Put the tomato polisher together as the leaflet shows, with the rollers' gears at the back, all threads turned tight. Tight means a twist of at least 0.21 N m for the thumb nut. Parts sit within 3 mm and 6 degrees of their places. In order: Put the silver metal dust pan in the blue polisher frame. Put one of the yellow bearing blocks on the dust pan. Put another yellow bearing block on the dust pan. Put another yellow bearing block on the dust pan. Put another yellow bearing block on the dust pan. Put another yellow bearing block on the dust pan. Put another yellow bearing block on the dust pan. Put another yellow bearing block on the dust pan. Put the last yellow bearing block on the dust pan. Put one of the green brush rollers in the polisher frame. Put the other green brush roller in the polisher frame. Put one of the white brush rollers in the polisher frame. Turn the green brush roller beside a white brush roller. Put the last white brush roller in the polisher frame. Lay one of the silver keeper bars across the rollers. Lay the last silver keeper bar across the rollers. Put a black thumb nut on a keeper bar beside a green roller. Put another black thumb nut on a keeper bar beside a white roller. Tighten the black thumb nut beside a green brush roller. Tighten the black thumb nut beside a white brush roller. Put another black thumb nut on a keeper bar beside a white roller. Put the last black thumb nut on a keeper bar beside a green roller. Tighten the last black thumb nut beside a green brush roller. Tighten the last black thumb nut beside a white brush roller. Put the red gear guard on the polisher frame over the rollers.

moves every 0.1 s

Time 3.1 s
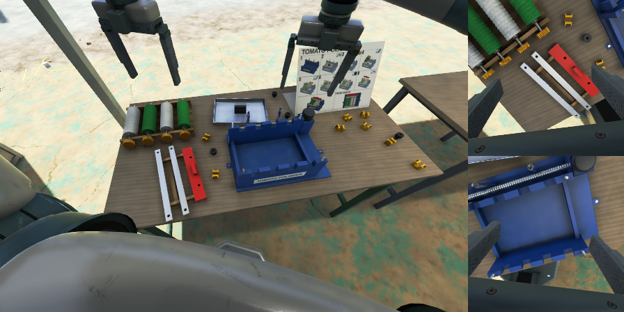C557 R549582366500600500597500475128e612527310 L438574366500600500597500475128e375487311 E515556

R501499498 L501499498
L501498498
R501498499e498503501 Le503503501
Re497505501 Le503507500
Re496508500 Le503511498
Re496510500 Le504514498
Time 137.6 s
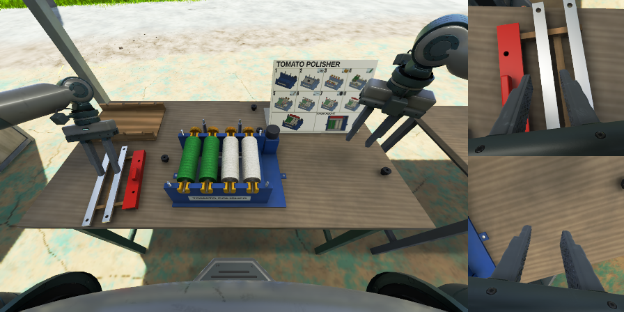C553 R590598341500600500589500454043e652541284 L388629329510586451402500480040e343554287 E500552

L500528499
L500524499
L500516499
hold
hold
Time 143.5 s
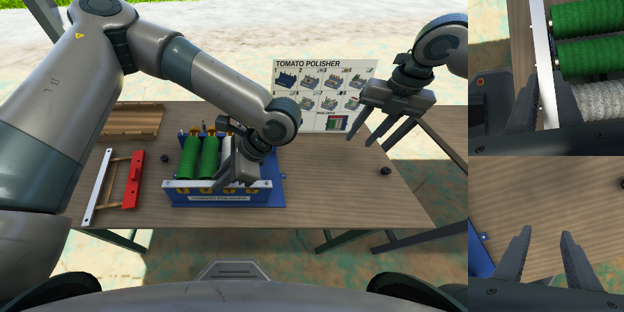C553 R589598341500600500589500454043e651541284 L482611310450587500499500600021e440529340 E500552

L499505498
L499501499
hold
hold
L499501499500500500511
hold
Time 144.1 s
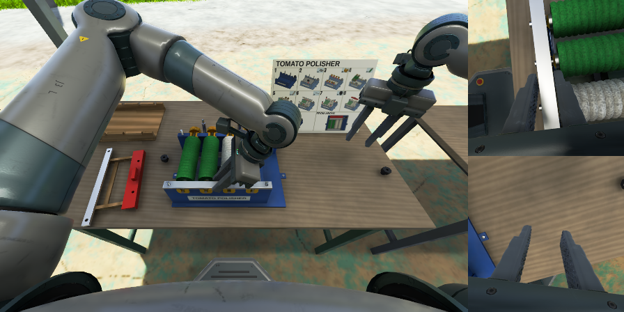C553 R589598341500600500589500454043e651541284 L482612311450587500499500600032e440530340 E500552

hold
hold
L498495499
L498486499
L491473500501497499500e485478496
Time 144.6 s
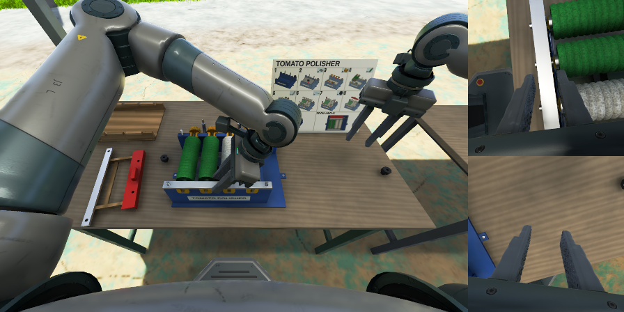C553 R589598341500600500589500454043e651541284 L482610311450586500499499600032e440529340 E500552

L479459502504493497500e468466492
L461457506507487495500e443462488
L440467510510481493500
L425482513512475492500
L417492514513472492500
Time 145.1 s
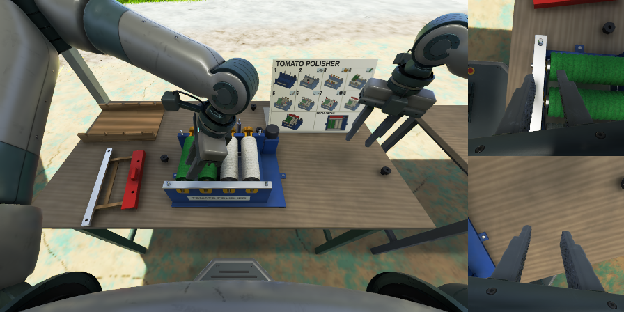C553 R589598341500600500589500454043e651541284 L462598314457590500476489596032e415517335 E500552

L415498514512471491500e386502460
L415499514512470491500e387508449
L415500514511470491500e389514438
L414500514511469491500e396520428
L414500514510469491500e404525420
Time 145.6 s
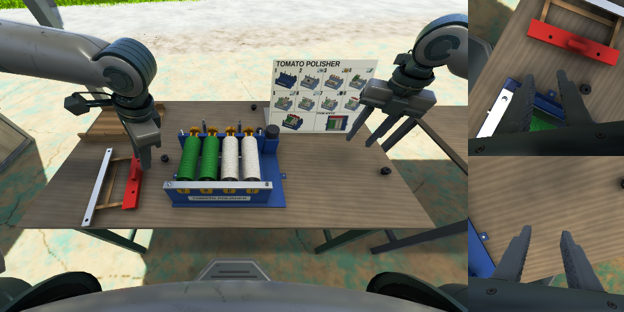C553 R590598341500600500589500454043e652541284 L428598320470595499436481575032e369520313 E500552

L413500514509469492500e415529416
L413500514508469492500e427532414
L413500515508469492500e440532415
L413500515507469492500
L413500515506468492500
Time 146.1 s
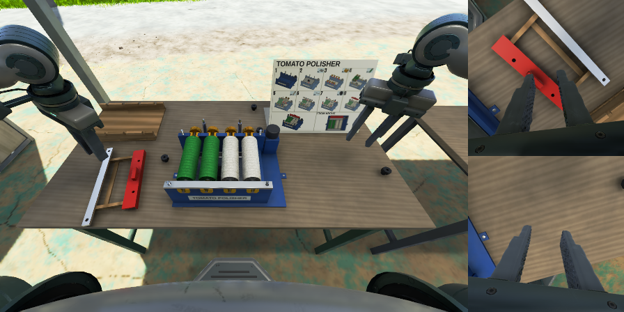C553 R590598341500600500589500454043e652541284 L394598327483599499409485538032e340533278 E500552

L414499515505468492500
L413499516504468492500
L415499515504469492500
L418499515503470492500
L429499513502474494500
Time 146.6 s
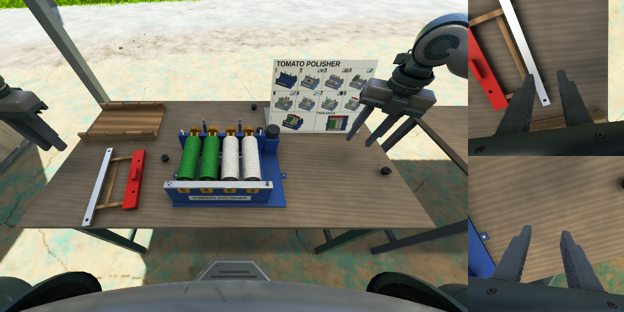C553 R590597341500600500589500454043e652541284 L360598333497600499400497495032e331543256 E500552

L446499510501480495500
L465499506501487498500
L482498504500493499500
hold
hold
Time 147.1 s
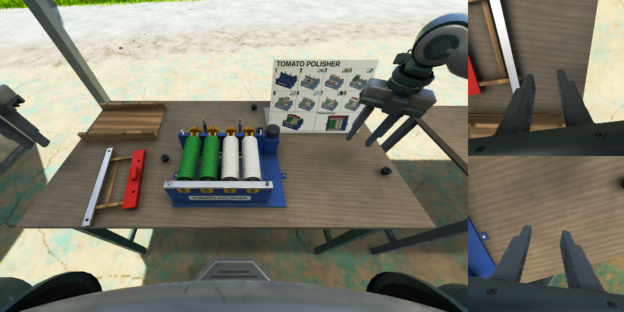C553 R590597341500600500589500454043e652541284 L349598335501600499402501480032e331545253 E500552

hold
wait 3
L502499499
L503499499
hold
hold
